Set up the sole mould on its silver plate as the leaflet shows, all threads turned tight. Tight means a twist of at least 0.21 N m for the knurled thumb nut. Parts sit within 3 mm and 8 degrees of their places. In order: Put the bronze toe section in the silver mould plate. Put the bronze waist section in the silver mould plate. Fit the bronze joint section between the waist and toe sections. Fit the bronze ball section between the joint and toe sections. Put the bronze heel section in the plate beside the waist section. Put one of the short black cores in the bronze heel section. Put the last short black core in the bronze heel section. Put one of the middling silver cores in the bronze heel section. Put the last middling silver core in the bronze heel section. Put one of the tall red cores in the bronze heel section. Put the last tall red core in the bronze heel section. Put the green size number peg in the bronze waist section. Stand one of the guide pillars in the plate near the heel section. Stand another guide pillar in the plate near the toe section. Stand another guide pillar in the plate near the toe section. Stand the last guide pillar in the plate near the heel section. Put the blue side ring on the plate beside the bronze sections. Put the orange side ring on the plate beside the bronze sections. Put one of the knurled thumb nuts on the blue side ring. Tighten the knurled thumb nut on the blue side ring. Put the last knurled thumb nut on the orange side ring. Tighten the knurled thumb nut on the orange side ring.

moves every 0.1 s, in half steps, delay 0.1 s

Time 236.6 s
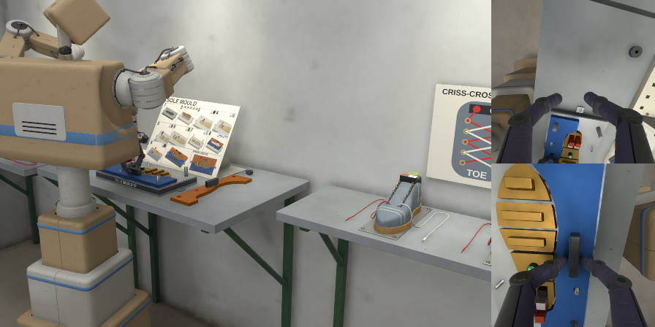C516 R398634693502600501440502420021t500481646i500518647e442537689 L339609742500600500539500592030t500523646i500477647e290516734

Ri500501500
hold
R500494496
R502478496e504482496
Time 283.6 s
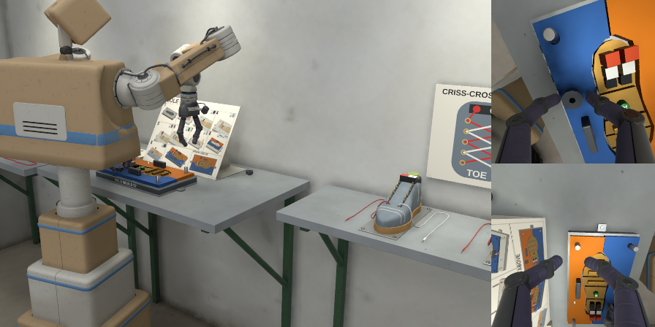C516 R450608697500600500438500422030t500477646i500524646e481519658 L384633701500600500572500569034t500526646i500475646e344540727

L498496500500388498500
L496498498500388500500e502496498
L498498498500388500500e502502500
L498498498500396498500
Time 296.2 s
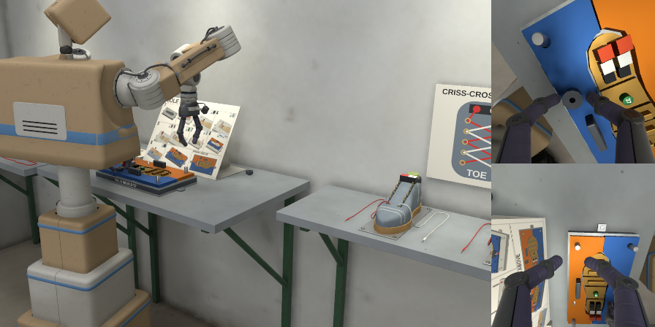C516 R450608697500600500438500422030t500477646i500524646e481519658 L384634701500600500582500558035t500526646i500475646e344541727

L498496500500386498500e498498500
L498498498500386498500e498498502
L496498498500392500500
L498498498500432500500
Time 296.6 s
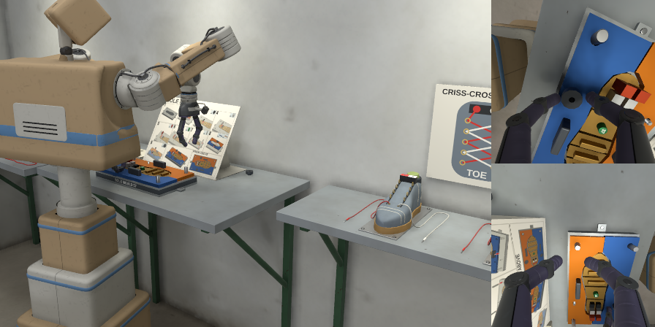C516 R450608697500600500438500422030t500477646i500524646e481519658 L384634701500600500514500599035t500526646i500475646e344540727

L498498498500474500500
hold
hold
Lt500495500i500504500
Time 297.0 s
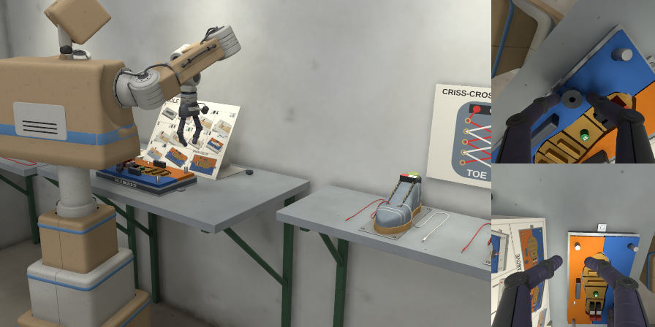C516 R450608697500600500438500422030t500477646i500524646e481519658 L384634701500600500483500599035t500526646i500475646e344541727

hold
Lt500495500i500504500
Lt500495500i500504500
Lt500495500i500499500
Lt500496499i500505499
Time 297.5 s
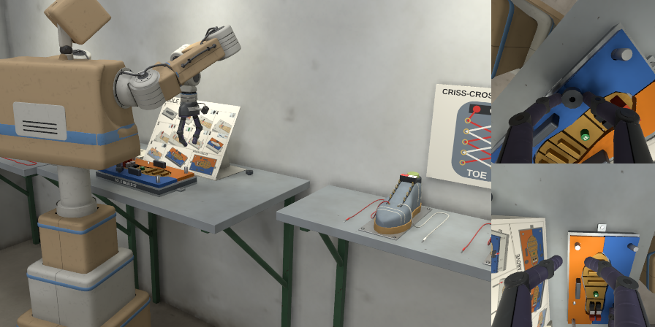C516 R450608697500600500438500422030t500477646i500524646e481519658 L384634701500600500483500599026t500520647i500477647e344541727

Lt500488495i500518494
Lt500481491i500529487
L498498498500506500500t500479490i500531485
L498498498500544500500t500479490i500531485
L496498498500584500500e502478494
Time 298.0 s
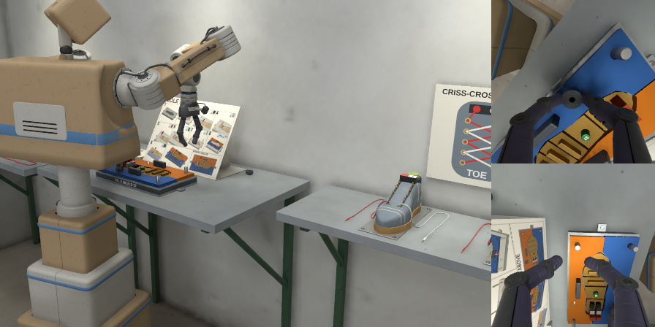C516 R450608697500600500438500422030t500477646i500524646e481519658 L384634701500600500488500599022t500518646i500480646e344541727

L496496498500606500500i500531486
L496496498500610500500
L496498498500612500500
L496496500500612500500
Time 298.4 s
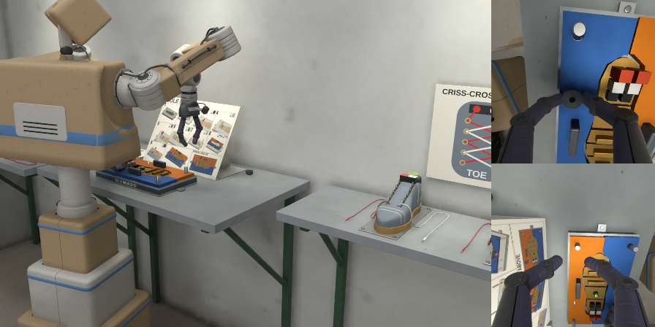C516 R450608697500600500438500422030t500477646i500524646e481519658 L384634701500600500560500580022t500518646i500480646e345537726

L496496500500610500500
L496498500500612500500
L494498500502608500500e507476485
L494496500502602500500
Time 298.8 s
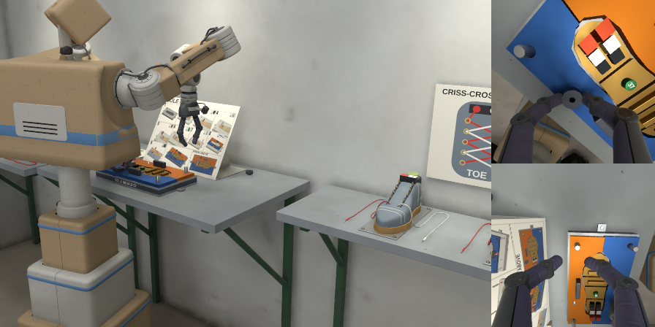C516 R450608697500600500438500422030t500477646i500524646e481519658 L384634700501600500600499503022t500518646i500480646e346532723

L496496502500566502500
L496498502500524500500
hold
hold
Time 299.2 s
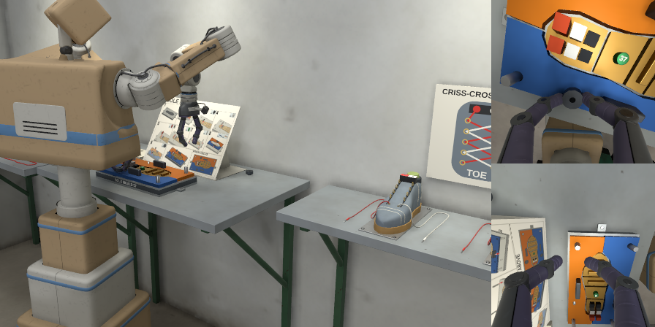C516 R450608697500600500438500422030t500477646i500524646e481519658 L384634700501600499596499473022t500519646i500481646e346530722

Lt500483493i500523490
Lt500494498i500508497
Lt500501500i500499500
Lt500503500i500497500
Lt500504500i500495500
hold
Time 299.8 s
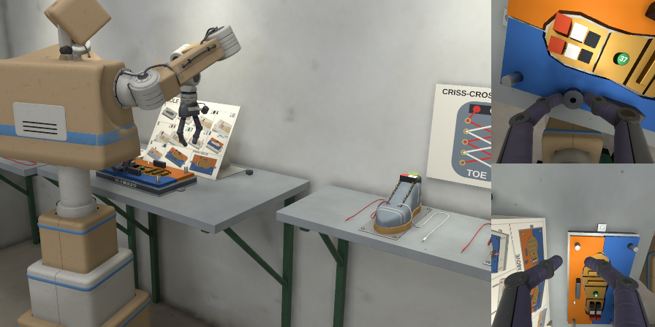C516 R450608697500600500438500422030t500477646i500524646e481519658 L384634701501600500596499474028t500522646i500478646e346530722

Lt500502500i500498500
Lt500502500
L498496498500496500500t500502500i500499500
L498496498500472500500
L496498498500446500500
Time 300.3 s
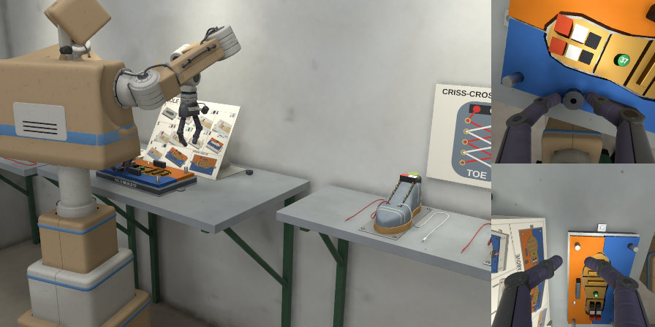C516 R450608697500600500438500422030t500477646i500524646e481519658 L384634701500600500597499477034t500525646i500475646e346530722

L496498498500432500500
L498498498500434500500
L498498498500456500500
hold
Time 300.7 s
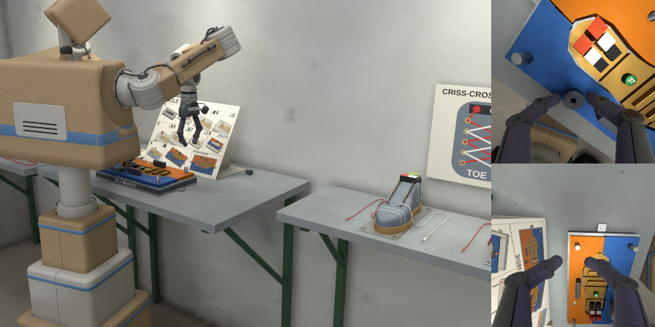C516 R450608697500600500438500422030t500477646i500524646e481519658 L384634701500600500599500517035t500526646i500474646e345533724

hold
hold
Lt500495500i500504500
hold
Lt500495500
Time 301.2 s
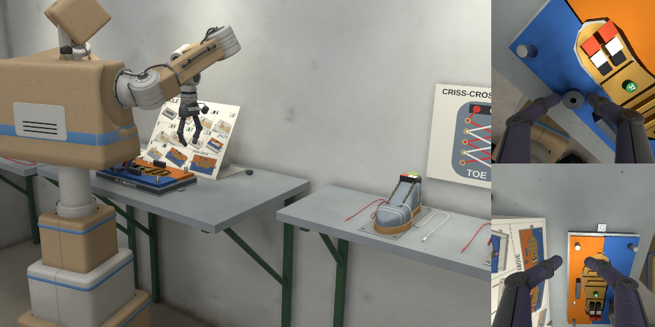C516 R450608697500600500438500422030t500477646i500524646e481519658 L384634701500600500597500524029t500523646i500477646e345533724

Lt500499500i500504501
Lt500501500
Lt500495498i500506498
Lt500487496i500515494
Lt500486495i500516493
L498498498500522500500t500486495i500517493
L498496498500564500500t500486495
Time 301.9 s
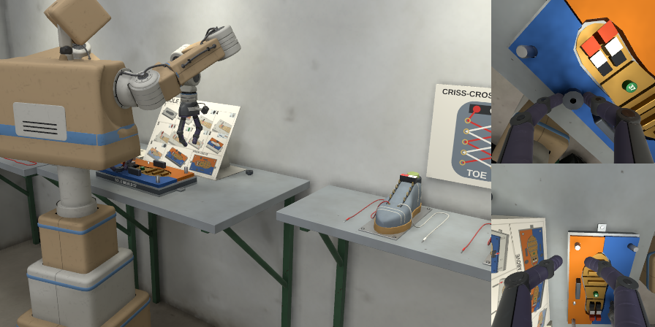C516 R450608697500600500438500422030t500477646i500524646e481519658 L384634701500600500597500524024t500521646i500480646e345533724

L496496498500596500500t500489497i500513496e505476486
L496496498500606500500t500488496i500515495
L496496498500608500500t500487496i500516494
L496498498500610500500t500485494i500519492e500494498
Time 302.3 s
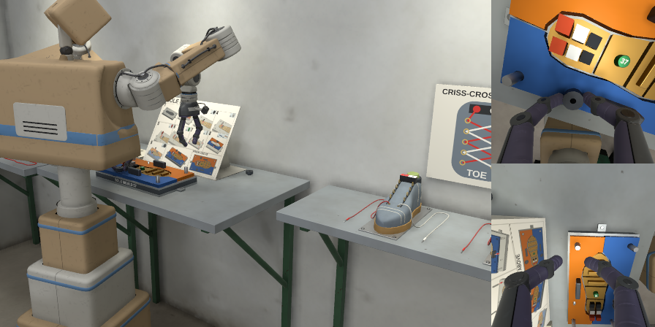C516 R450608697500600500438500422030t500477646i500524646e481519658 L384634701500600500591500457023t500520646i500480646e346528721

L496498500500608500500t500487495i500516494
L496496500500610500500t500489496i500514495e498506504
L494496500500610502500t500487495i500516494
L494498500500608502500t500484494i500520492e500506502
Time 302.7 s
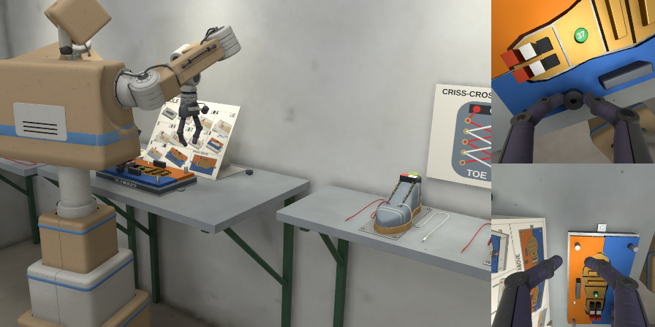C516 R450608697500600500438500422030t500477646i500524646e481519658 L384634701500600500543499410023t500520646i500481646e346528721

L496498500500586500500t500482493i500523491
L492498501500546500500t500479492i500525489
Lt500478490i500527487
hold
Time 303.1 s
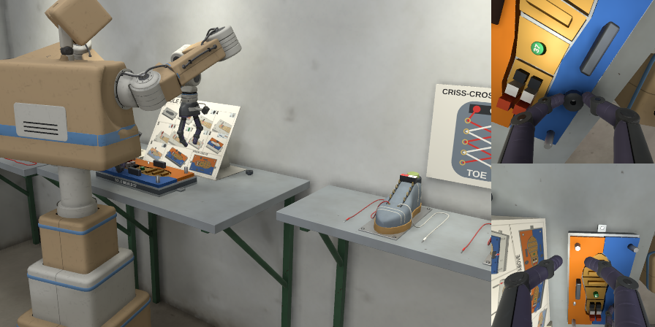C516 R450608697500600500438500422030t500477646i500524646e481519658 L385634700501600499486499401022t500520646i500482645e346528721

hold
Lt500489496i500514495
Lt500500501i500501500
Lt500502500i500498500
Lt500504500i500496500
